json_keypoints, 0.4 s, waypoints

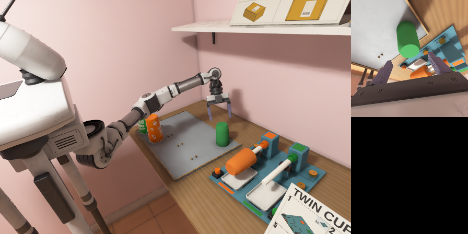R 862 29 972, -17 -37 -91, 89 -46 3, 90. Base. Camera 271 -697 1508, 37 80 -48, 86 -48 -15
{"arm": {"points": [882.0, 73.5, 1081.7, 813.3, 54.2, 970.7, 910.6, 3.2, 973.7]}, "base": [0.0, 0.0, 0.000]}

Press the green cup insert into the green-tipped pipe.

{"arm": {"points": [893.8, 87.8, 1069.0, 824.3, 68.5, 958.5, 922.1, 18.4, 960.4]}, "base": [0.1, -0.1, 0.000]}
